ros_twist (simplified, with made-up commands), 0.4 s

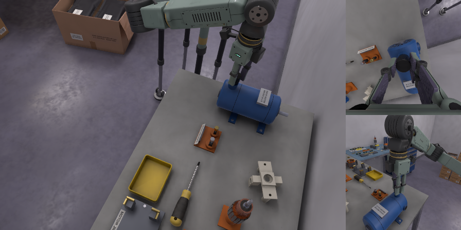R 441 488 158, 0 0 -100, -100 -1 0, 28. Camera 985 681 768, -42 -33 -84, -66 75 4

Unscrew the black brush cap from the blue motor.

twist: {linear: {x: -0.003, y: 0.000, z: 0.003}, angular: {x: 0.00, y: 0.00, z: -0.57}}
gripper: {position: 0.043}
